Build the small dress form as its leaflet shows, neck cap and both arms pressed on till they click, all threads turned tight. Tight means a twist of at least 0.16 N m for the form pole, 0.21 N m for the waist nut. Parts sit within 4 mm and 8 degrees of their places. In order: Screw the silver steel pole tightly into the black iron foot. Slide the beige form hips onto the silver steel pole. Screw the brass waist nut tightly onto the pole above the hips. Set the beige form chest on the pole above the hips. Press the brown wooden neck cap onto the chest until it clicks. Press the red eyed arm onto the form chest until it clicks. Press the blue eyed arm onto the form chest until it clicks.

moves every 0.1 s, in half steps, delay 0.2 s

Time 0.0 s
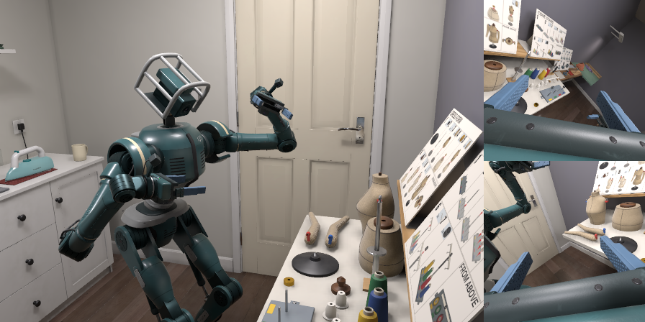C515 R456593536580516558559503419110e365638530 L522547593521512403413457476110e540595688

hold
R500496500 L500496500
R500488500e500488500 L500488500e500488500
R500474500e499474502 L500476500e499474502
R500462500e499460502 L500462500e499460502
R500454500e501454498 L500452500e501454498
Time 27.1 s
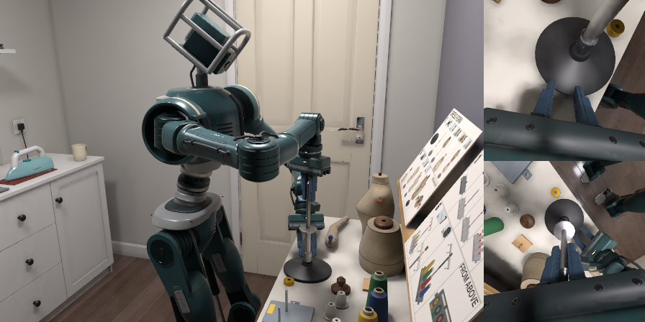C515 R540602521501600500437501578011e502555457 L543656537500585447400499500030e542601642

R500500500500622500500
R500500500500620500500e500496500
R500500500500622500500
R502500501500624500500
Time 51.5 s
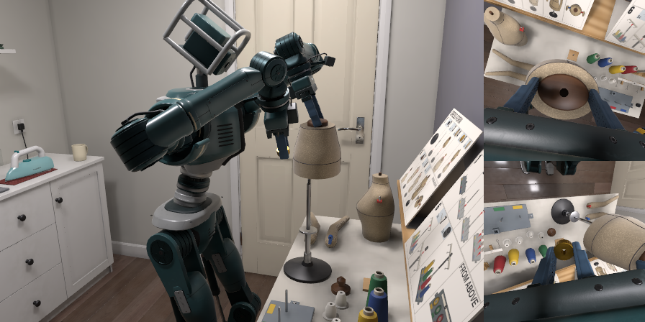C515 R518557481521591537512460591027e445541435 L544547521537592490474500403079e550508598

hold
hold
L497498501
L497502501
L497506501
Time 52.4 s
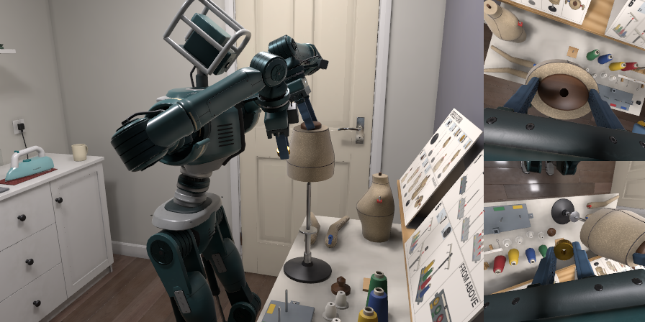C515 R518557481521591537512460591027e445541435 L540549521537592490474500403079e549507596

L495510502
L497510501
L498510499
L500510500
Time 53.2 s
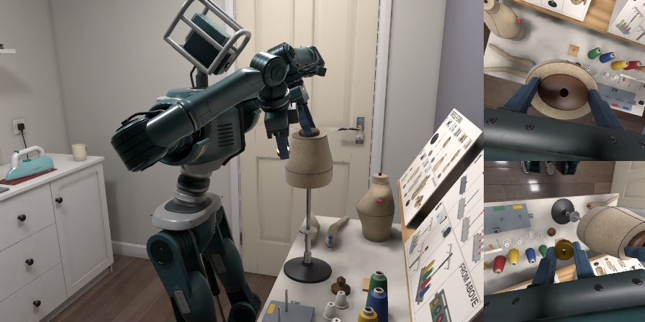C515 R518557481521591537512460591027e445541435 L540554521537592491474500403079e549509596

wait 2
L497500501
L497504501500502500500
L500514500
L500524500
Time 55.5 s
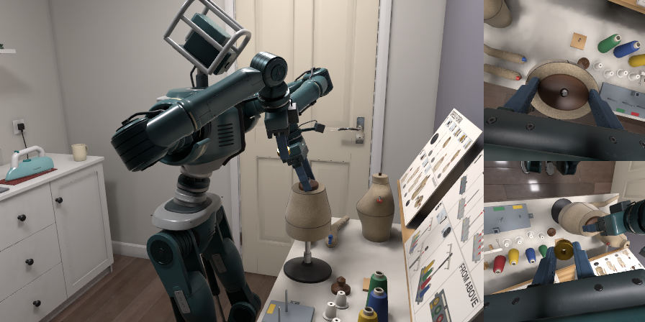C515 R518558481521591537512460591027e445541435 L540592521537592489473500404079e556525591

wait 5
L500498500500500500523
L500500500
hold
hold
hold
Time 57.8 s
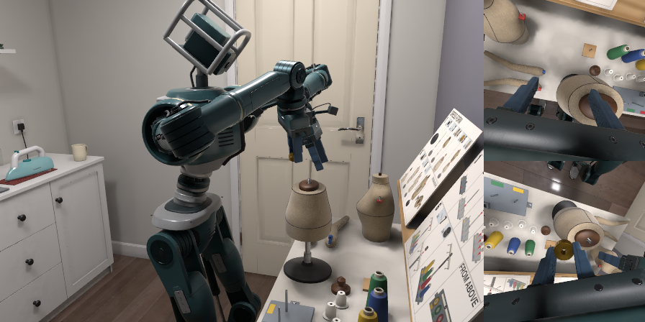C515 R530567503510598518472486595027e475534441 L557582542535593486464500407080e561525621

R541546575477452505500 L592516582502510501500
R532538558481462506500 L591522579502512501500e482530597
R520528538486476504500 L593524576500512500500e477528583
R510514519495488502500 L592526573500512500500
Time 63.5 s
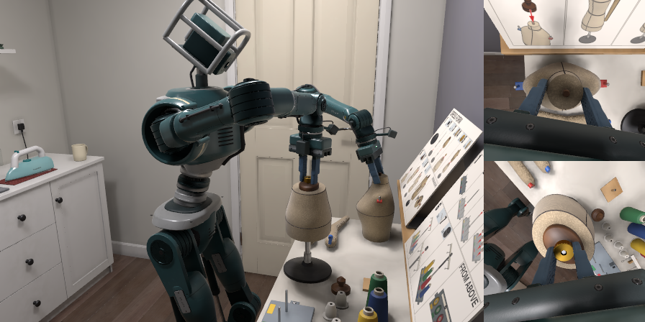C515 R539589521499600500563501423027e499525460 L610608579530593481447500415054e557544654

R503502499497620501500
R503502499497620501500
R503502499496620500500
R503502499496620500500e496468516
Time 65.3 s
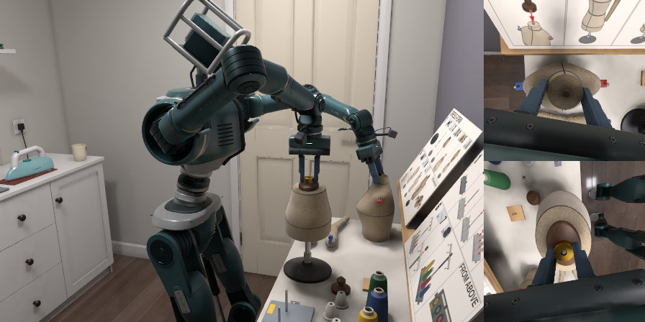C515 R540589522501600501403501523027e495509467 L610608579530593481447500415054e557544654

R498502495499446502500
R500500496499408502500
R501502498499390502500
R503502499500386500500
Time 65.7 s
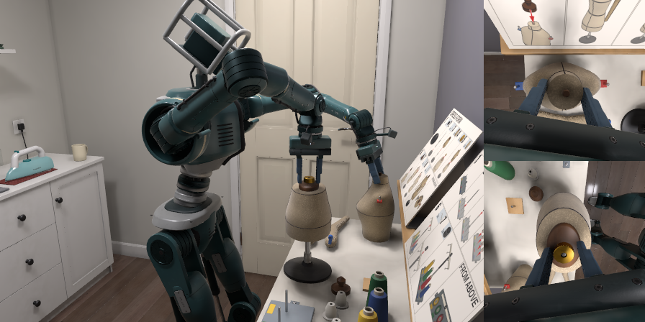C515 R540589521500600500400500497040e495510466 L610608579530593481447500415054e557544654

R500500500502384501500
R500500500502384501500e505522491
R500500500502384501500
R502500501502382501500
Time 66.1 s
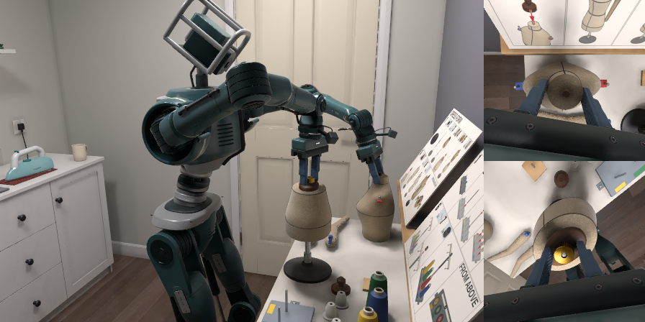C515 R540589521499600499435499424040e497517463 L610608579530593481447500415054e557544654

R500500500502384501500
R500500500503384499500e503522490
R500500500503384499500
R500502500502384501500
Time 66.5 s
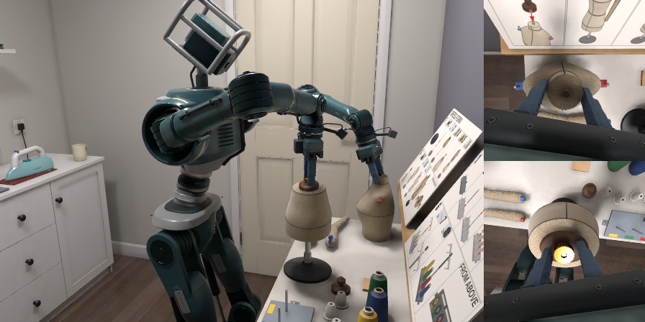C515 R540589521500600499513499401040e498522461 L610608579530593481447500415054e557544654

R500502500502384501500e503516495
R502500501502384501500
R500500500502382501500
R500500500502384501500
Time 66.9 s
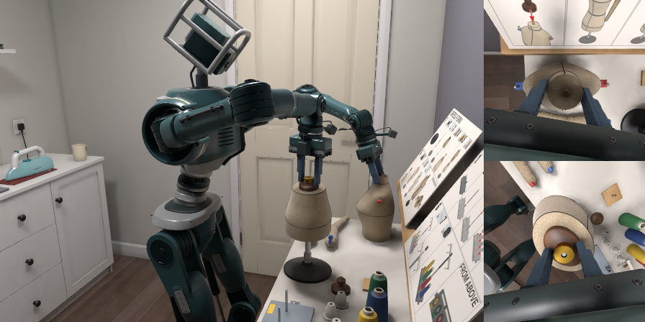C515 R540589521500600499582500443040e499526460 L610608579530593481447500415054e557544654

R500500500503384499500
R500500500503384499500e501510498
R500500500500384500500
R500500500500384500500
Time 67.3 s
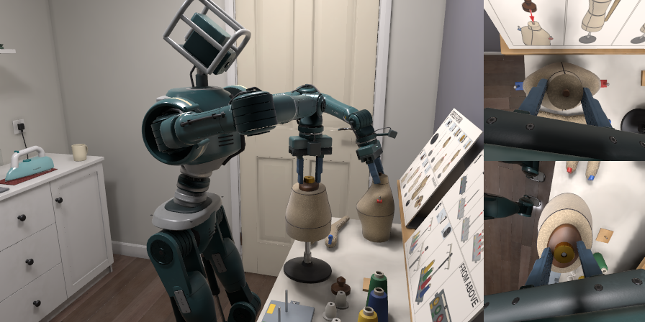C515 R540589521500600500597500524040e500531459 L610608579530593481447500415054e557544654

R500502500502384501500
R500500500502386501500
R500500500502384501500e503512499
R502500501502384501500
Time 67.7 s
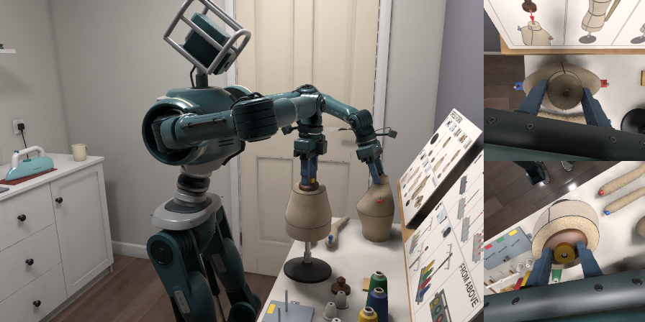C515 R540589521500600500547500588040e500534458 L610608579530593481447500415054e557544654

R503500499502384501500
R500500500500394500483
R500500500500434500500
R500500500500486500500
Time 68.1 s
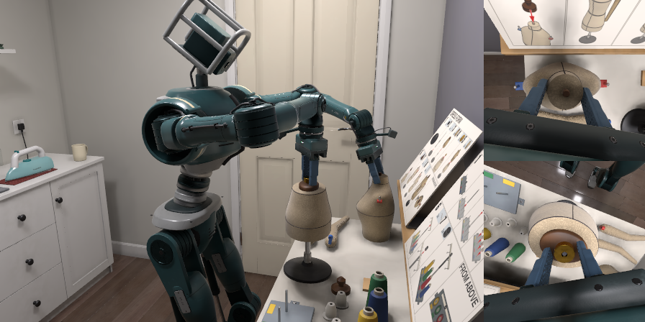C515 R540589521500600500467500594040e501537458 L610608579530593481447500415054e557544654

R500500500500548500500e497488501
R500500500500594500500
R500502500498616499494
R500502500498618499500
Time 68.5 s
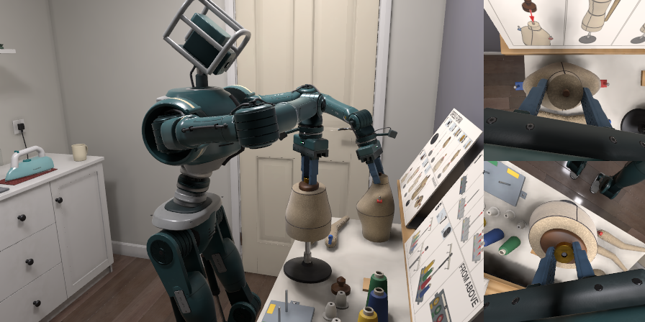C515 R540589521500600499471500596027e501537458 L610608579530593481447500415054e557544654

R500502500498620499500e498482504
R500500500498620499500
R500500500497620501500
R501502498497620501500
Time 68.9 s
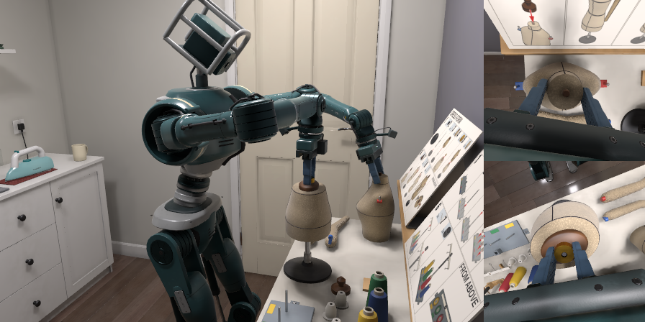C515 R540589521500600500553500585027e500534458 L610608579530593481447500415054e557544654

R500502500497618501500e499478506
R500502500497620501500
R500502500497620501500
R501502498497618501500
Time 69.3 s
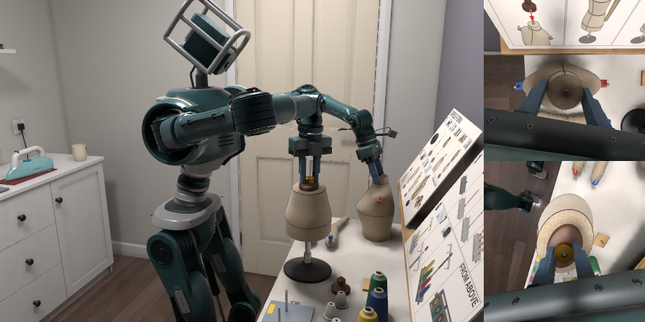C515 R540589521500600500599500514027e500531459 L610608579530593481447500415054e557544654

R501502498497618501500e498478508
R500502500497620501500
R500502500498620499500
R501502498498620499500
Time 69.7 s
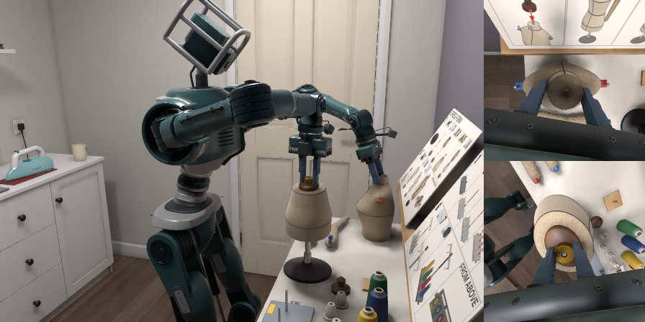C515 R540589521500600500575500434027e499527460 L610608579530593481447500415054e557544654

R501502498497620501500
R501502498497620501500e496472511
R501502498496620500500
R501502498496620500500
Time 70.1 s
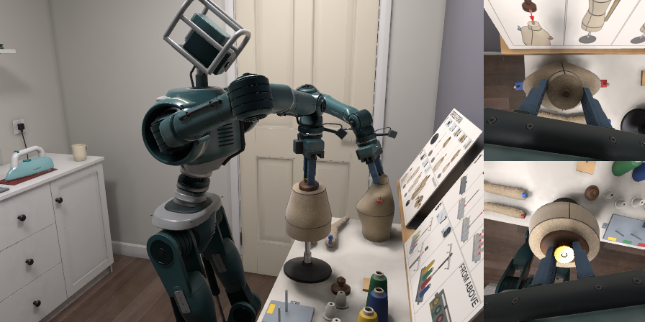C515 R540589521500600500499500400027e498523461 L610608579530593481447500415054e557544654

R501502498497620501500
R501502498497620501500
R501502498496618500500
R499502497497620501500e494466519
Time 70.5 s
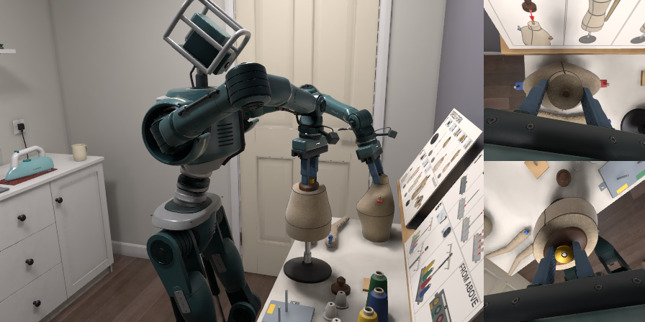C515 R540589522500600500423500436027e497517463 L610608579530593481447500415054e557544654

R499502497497620501500
R501502498497612501500
R501502498499572502500
hold
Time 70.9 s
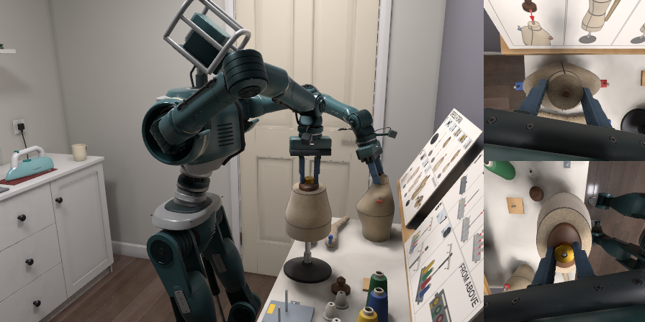C515 R540589522501600500401500517027e496511466 L610608579530593481447500415054e557544654

R499502497499506502500
hold
hold
R500500500500500500500
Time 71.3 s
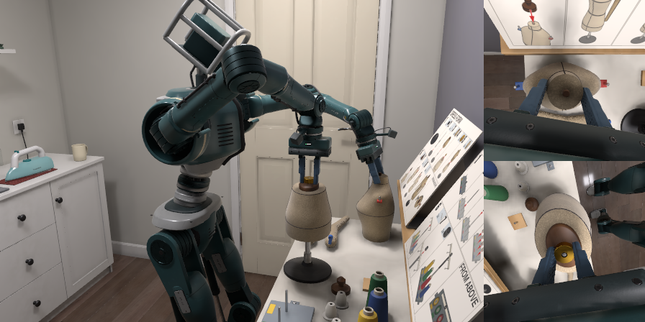C515 R540589522501600500407500537027e495509467 L610608579530593481447500415054e557544654

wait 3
R501500498499494502513
R501502498499484502500
R501502498499448502500
R501502498502408501500
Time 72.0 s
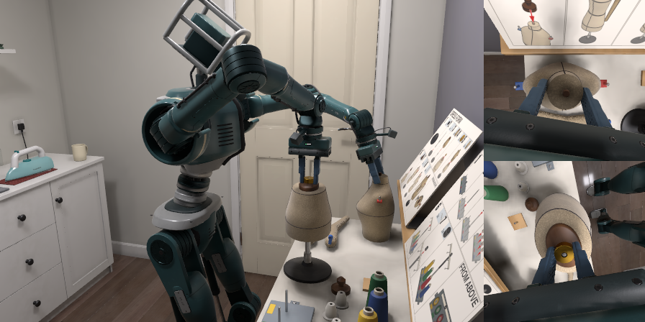C515 R540589522500600500407500536029e495509468 L610608579530593481447500415054e557544654

R500502500502388501500
R499502502502382501500
R499502502502384501500
R500502500502384501500e506522489
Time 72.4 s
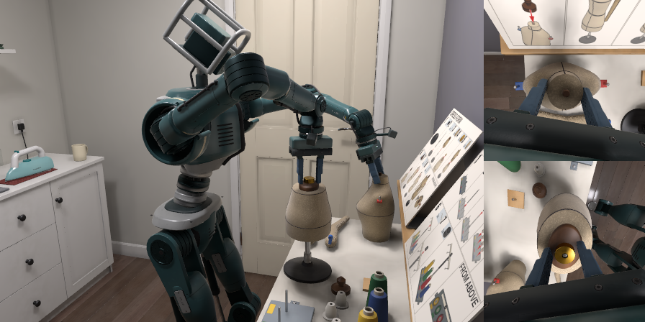C515 R540589521500600500402500482040e496513465 L610608579530593481447500415054e557544654

R500502500502384501500
R500502500500382500500
R500502500502384501500
R500502500502384501500
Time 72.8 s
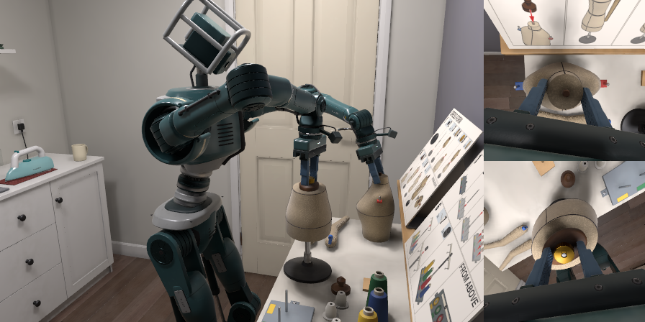C515 R540589521500600499448499414040e498519462 L610608579530593481447500415054e557544654

R500502500502384501500e505520496
R500502500500382500500
R500502500502382501500
R500502500502384501500
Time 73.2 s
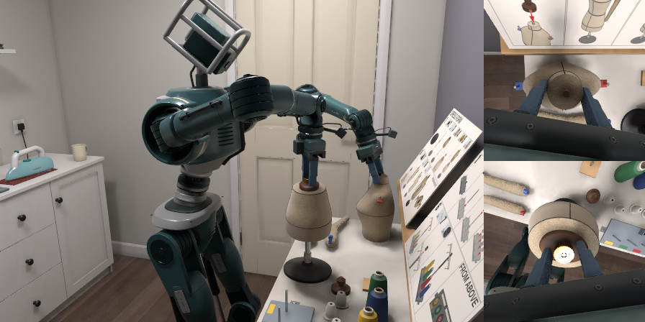C515 R540589521500600499529500404040e499524460 L610608579530593481447500415054e557544654

R502502501502384501500e504514497
R501502503502384501500
R502502501502384501500
R500502500502384501500
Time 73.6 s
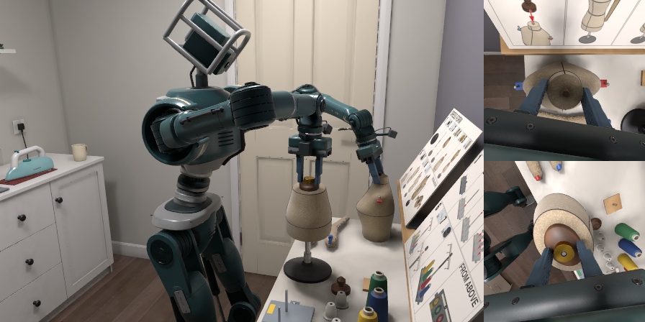C515 R540589521500600499591499458040e499528459 L610608579530593481447500415054e557544654

R500502500502382501500
R500502500502384501500e502516496
R500502500502384501500
R499500502502384501500
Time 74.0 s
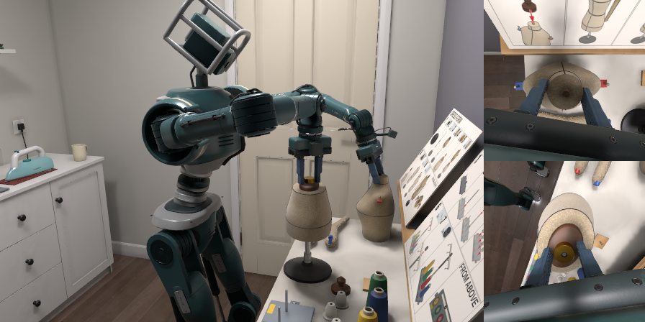C515 R540589521500600499592500540040e500532459 L610608579530593481447500415054e557544654

R500500500501384503500e504512500
R502500501502384501500
R500500500502384501500
R500502500500394500483
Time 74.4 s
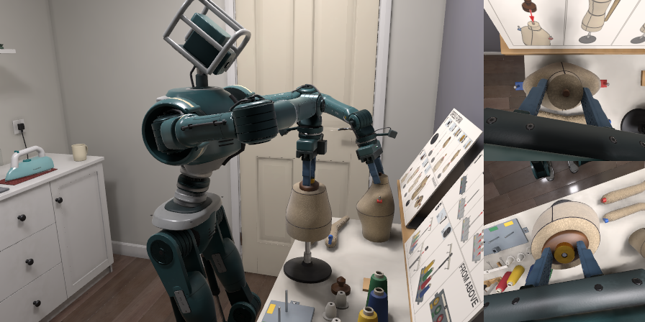C515 R540589521500600500531500595040e501535458 L610608579530593481447500415054e557544654

R500500500500436500500
R500500500500486500500
R500502500500548500500e497488501
R500502500498592499500
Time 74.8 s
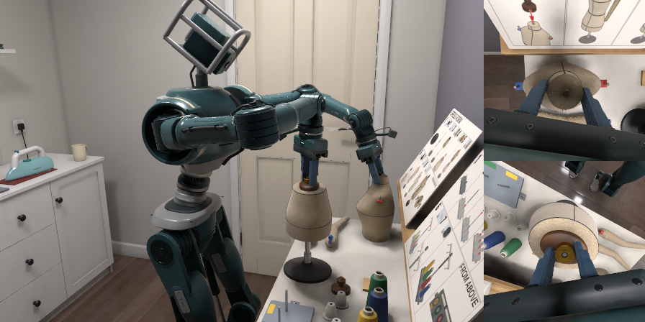C515 R540589521500600500463500593028e501538458 L610608579530593481447500415054e557544654

R500502500498612499494
R500502500498616499500
R501502498498616499500e498484504
R501502498497616501500
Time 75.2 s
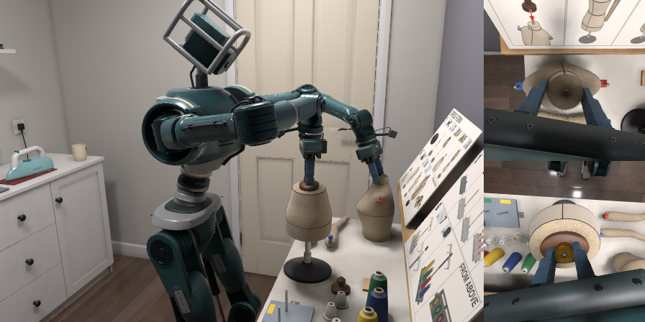C515 R540589521500600500516500599027e501535458 L610608579530593481447500415054e557544654

R501502498497616501500
R501502498497618501500
R501502498497618501500e499478506
R501502498497616501500
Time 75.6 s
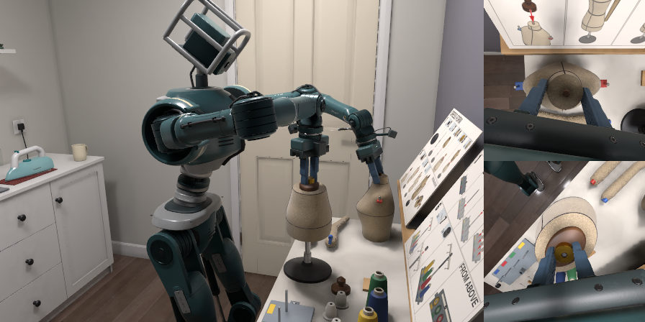C515 R540589521500600500584500555027e500533458 L610608579530593481447500415054e557544654

R501502498497618501500
R501502498497616501500
R501502498497616501500e498478508
R499502497497616501500
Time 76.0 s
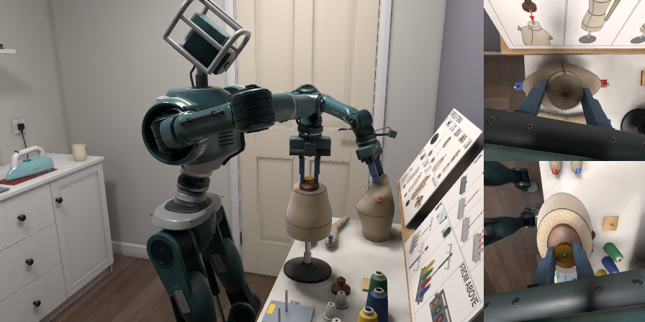C515 R540589521501600500596499473027e499529459 L610608579530593481447500415054e557544654

R499502497497618501500
R501502498497616501500
R501502498497618501500e497474510
R498502499497618501500
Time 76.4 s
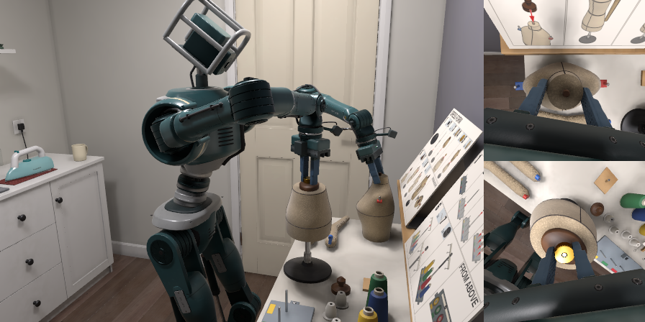C515 R540589521500600499545499411027e499525460 L610608579530593481447500415054e557544654

R498502499497616501500
R499504497497616501500
R501504498497618501500
R501504498497618501500e498470517
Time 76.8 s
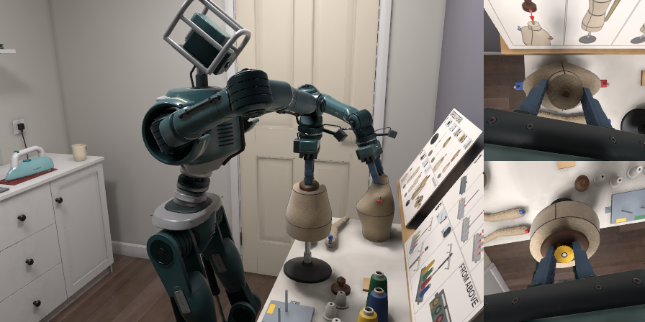C515 R540589521500600500463500407027e498520462 L610608579530593481447500415054e557544654

R499504497496616503500
R499504497496616503500
R499504497496616503500
R499504497497608501500
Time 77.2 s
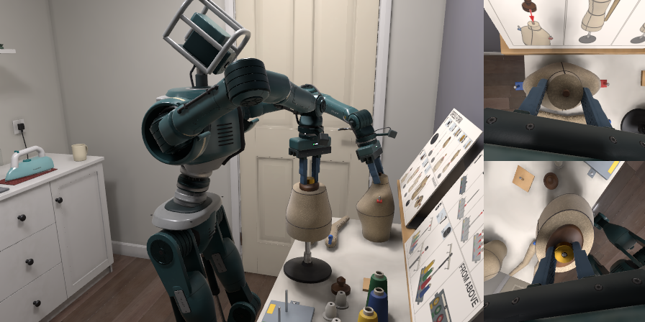C515 R540589521500600501406501466027e496515464 L610608579530593481447500415054e557544654

R501504498497570501500
R501504498499528502500
hold
hold
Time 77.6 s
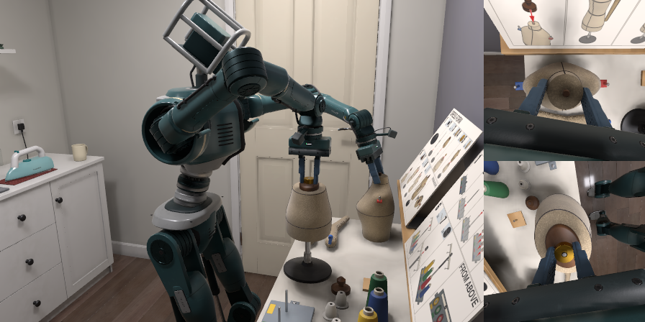C515 R540589522500600500407500536027e496510467 L610608579530593481447500415054e557544654

R501500498500500500500
hold
hold
hold
R500500500500500500500
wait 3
R501500498500498500513
R501502498500494500500
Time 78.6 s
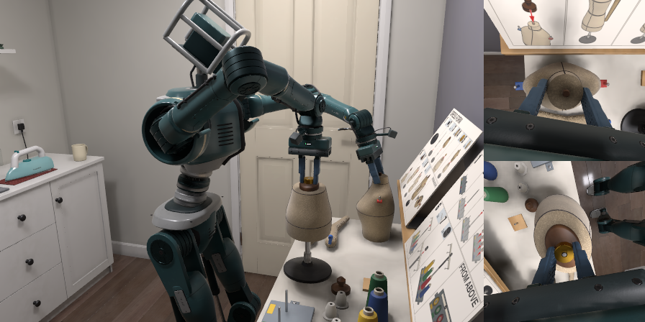C515 R540589522500600500408500539027e495509467 L610608579530593481447500415054e557544654

R501504498499484502500
R500504500499446502500
R502504501502406501500
R499504502502386501500
